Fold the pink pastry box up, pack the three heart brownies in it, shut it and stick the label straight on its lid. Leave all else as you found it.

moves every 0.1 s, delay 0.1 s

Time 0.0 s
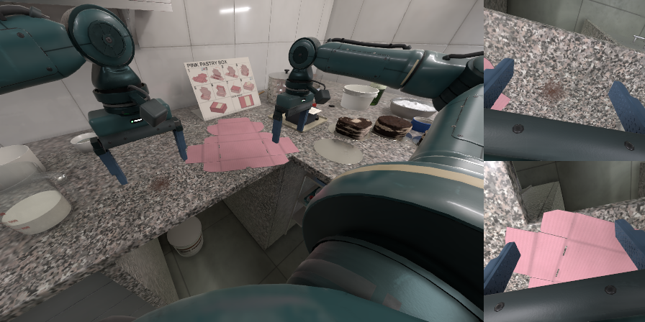C539 R537566364500600500423500437110e597520319 L454558314499600500423499437110e410516255 E462539

hold
E510500
E534501
E567502
E598503
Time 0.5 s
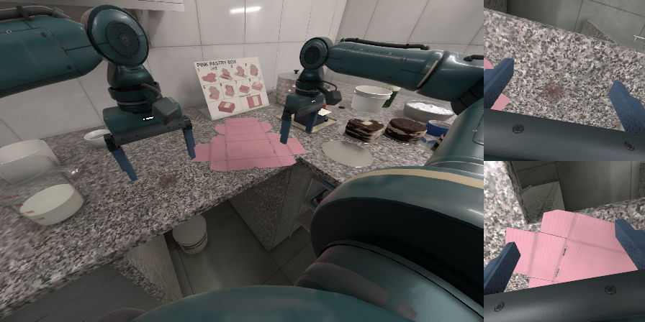C540 R547566361500600501418500443110e604520312 L461558317499600500418499443110e413516262 E466539

E619504
E624504
E612503
E584502
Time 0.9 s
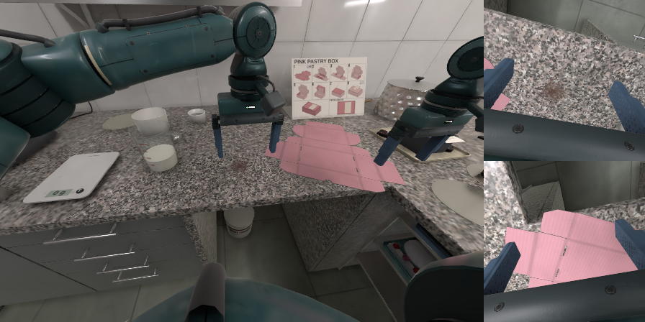C540 R605566323500600501401500490110e631520252 L509558326499600500401499489110e440516301 E495540

hold
hold
hold
hold
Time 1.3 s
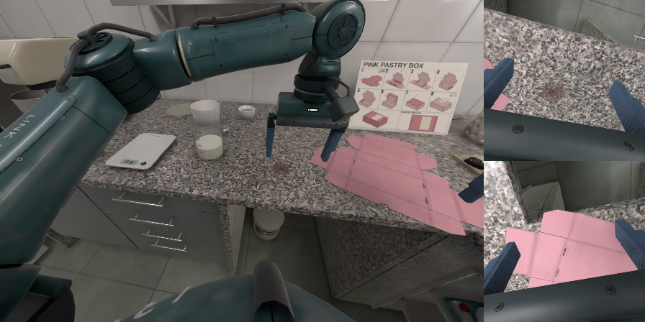C541 R624566297500600501401500512110e633519223 L530558322499600500401499512110e457516313 E508540

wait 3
R500499500 L500499500
R500493500e500493500 L500493500e500493500
R500486500e500486500 L500486500e500486500
R500482500e500482500 L500483500e500482500
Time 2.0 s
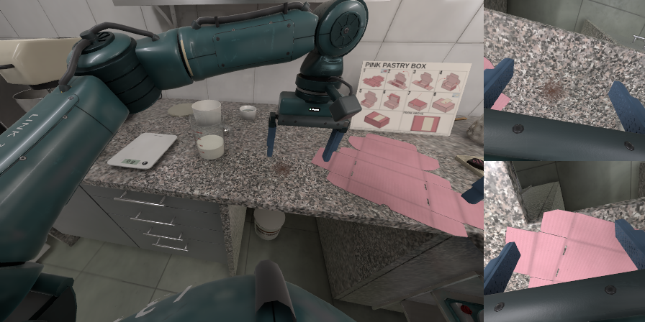C541 R624565297500600500401500512110e633519223 L530557322499600500401499512110e458516313 E508540

R500485500e500484500 L500485500e500484500
R500492500 L500491500e499490500
Le499497500
hold
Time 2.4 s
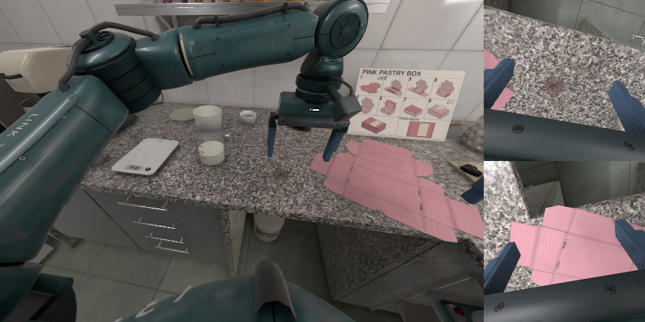C541 R624566297500600501401500512110e633519223 L530558322500600500401499512110e457516313 E508540

hold
hold
hold
hold
R502500500501501501500
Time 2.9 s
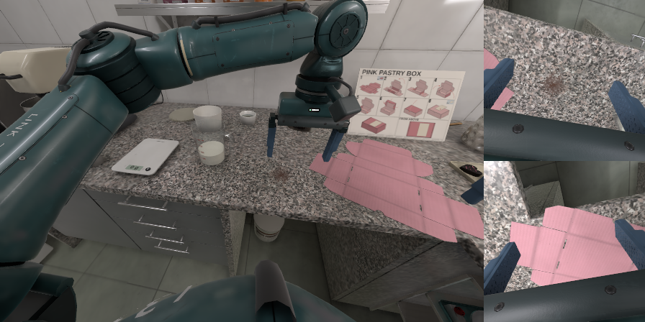C541 R624566297500600501401500512110e633519223 L530557322500600500401499512110e457515313 E508540

R503501500501503503500
R505503499502504504500
R505504499502504505500e503513495
R505504501503504506500e503514495
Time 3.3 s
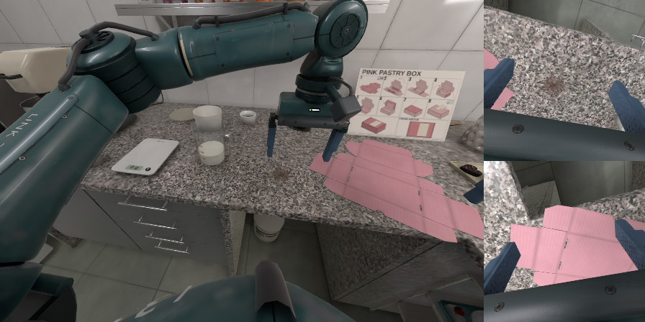C541 R625567297496600503402495517110e634523222 L530557322499600500401499512110e458515313 E508540

R505505502503505507500e503516495
R505507503503505508500
R504508505504505509500
R501509507504505510500
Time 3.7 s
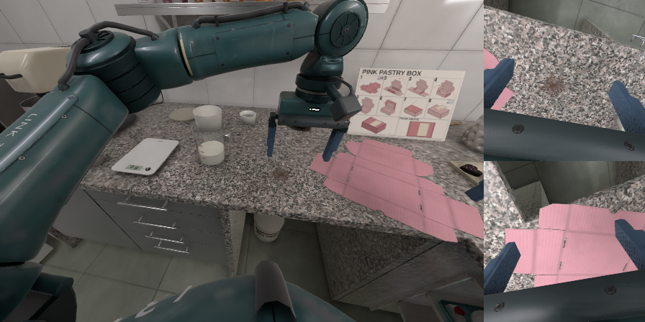C541 R628569298483598510405481524110e636533220 L530557322500600500401499512110e458515313 E508540

R497510510504504511500e504528506
R494510514503502511500e503531511
R491510518503501512500e502529516
R486509522503500512500e499528519
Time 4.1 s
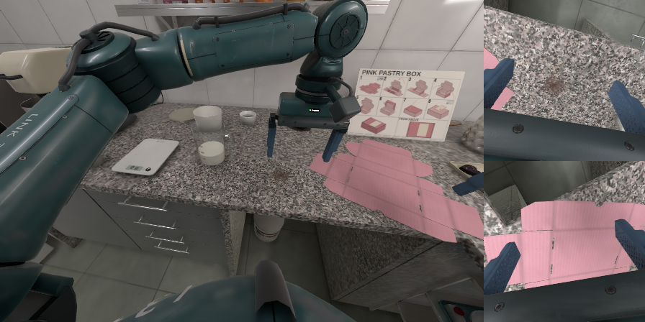C541 R625574304466593515411463526110e637546225 L530558322500600500401499512110e457516313 E508540

R481507526503498511500e498527526
R477505529502497510500e496522531
R473502531501496509500e494518535
R469501533501495508500e493511538
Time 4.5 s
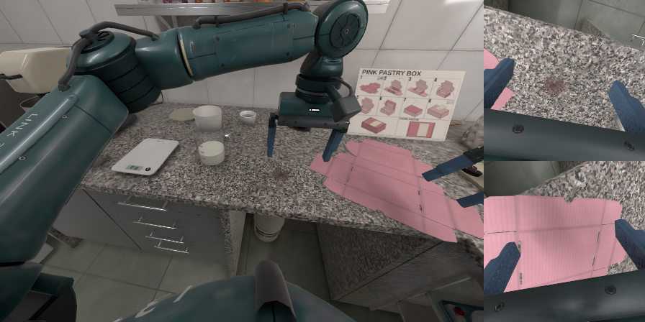C541 R615576316451586516417448522110e635556238 L530558322499600500401499512110e457515313 E508540

R466500535500494505500e490508542
R464500534498493502500e488501543
R462500533496493499500e486494543
R463500530496494496500e485489541
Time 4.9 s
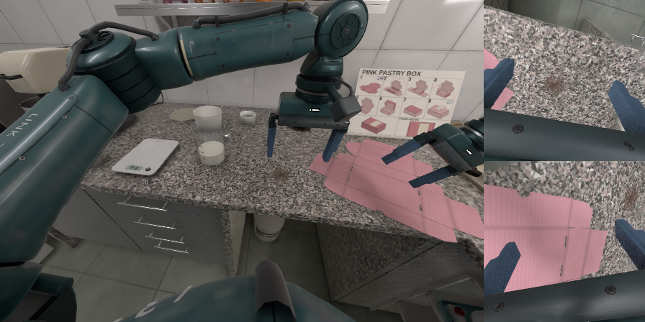C541 R602576330446583509418445515110e631558252 L530558322499600500401499512110e458515313 E508540

R465500528496494493500e483485540
R470498525496495491500e482481537
R473496523497497489500e482477533
R478494520498498487500e483475526
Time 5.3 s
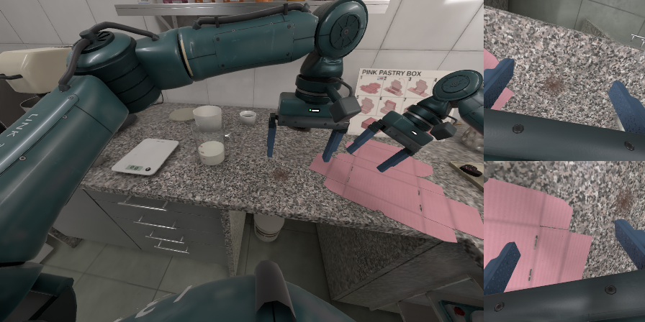C541 R585576343458591498410458512110e621549273 L530558322499600500401499512110e458515313 E508540

R483492518499498487500e483475524
R487490516499499487500e482474520
R490489514500500486500e483474516
R493488513501500487500e484474512
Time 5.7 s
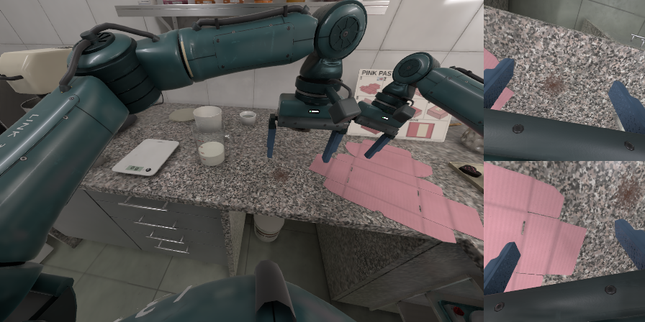C541 R579573349475597496404475510110e615541281 L530558322499600500401499512110e457516313 E508540

R496488511501501488500e485478510
R498487509502501489500e487480508
R500489507502501491500e490483505
R501490506501501493500e491486504
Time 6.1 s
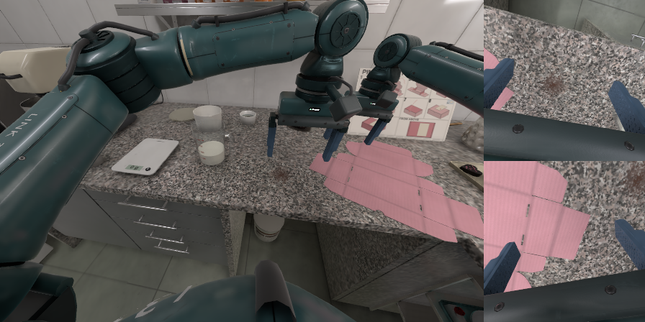C541 R578566354492600498401493511110e608530286 L530557322499600500401499512110e458515313 E508540

R501492505501501494500e493490502
R500495503501501496500e495493502
hold
hold
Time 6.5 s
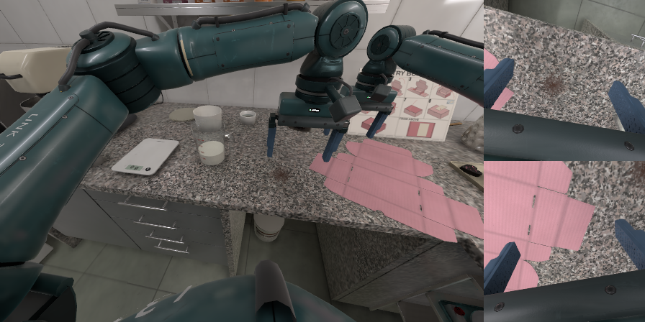C541 R578564355500600500401500513110e605525287 L530558322499600500401499512110e458516313 E508540

R500500500
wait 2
E495500
E477500
E448499
E415498
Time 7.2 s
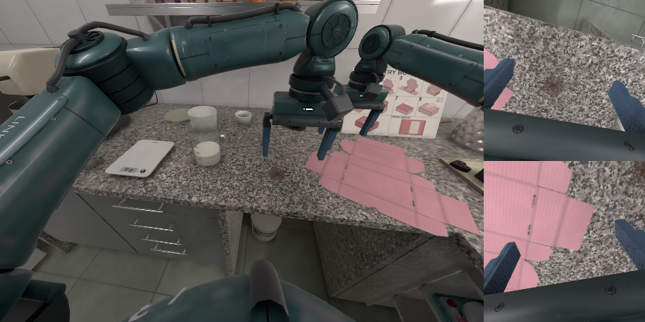C541 R571564359500600500400500508110e601525292 L525557323499600500400499507110e453515310 E505540

E385497
E363496
E351496
E349496
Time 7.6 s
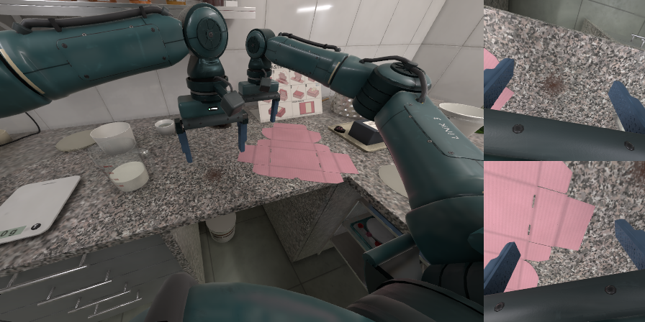C540 R500564376500600500409500459110e558525332 L477558323499600500409499458110e420516277 E476539

E357496
E376497
E404498
E438498
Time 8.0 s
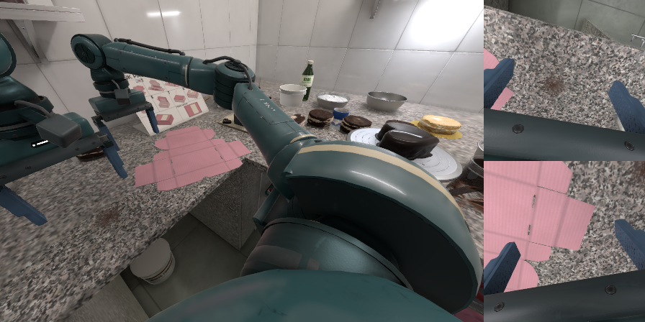C539 R415564349500600500449500414110e489525346 L427558292499600500450499414110e407516221 E441538

hold
hold
hold
hold
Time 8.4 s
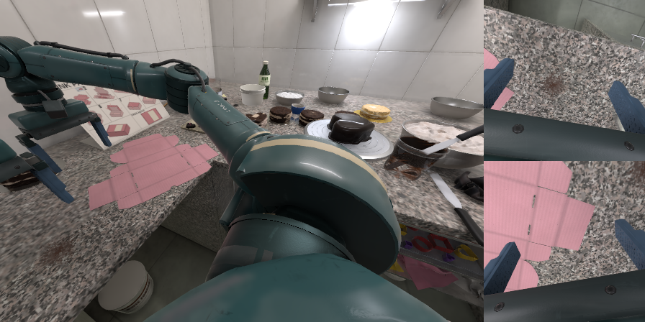C539 R398564334500600500463500407110e470525343 L419558279500600500464499407110e409516206 E432538

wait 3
E509501
E533503
E565505
E598508
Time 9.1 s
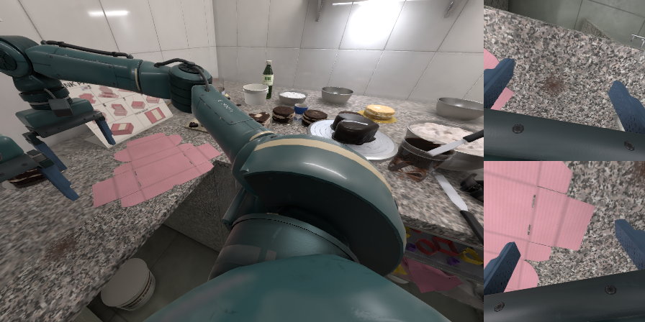C539 R402564338500600500460500409110e475525344 L421558283499600500460499408110e409516210 E434538

E621509
E631510
E626509
E607508
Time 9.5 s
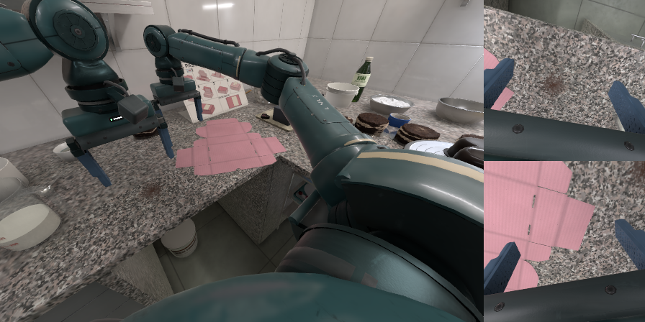C541 R463564372500600500422500437110e531525343 L455557314499600500423499437110e410515255 E462540

E575506
hold
hold
hold
